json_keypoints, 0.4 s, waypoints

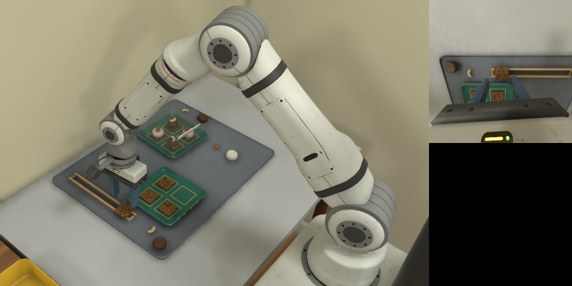R 577 132 868, -1 0 -100, 99 12 -1, 51. Base. Camera -72 684 1774, 44 -62 -65, -78 -63 7
{"arm": {"points": [578.0, 131.3, 987.8, 541.5, 127.4, 868.2, 612.1, 135.8, 867.5]}, "base": [0.0, 0.0, 0.000]}

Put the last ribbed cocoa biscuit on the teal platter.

{"arm": {"points": [580.8, 134.8, 945.7, 544.3, 132.0, 826.0, 615.1, 138.4, 825.4]}}
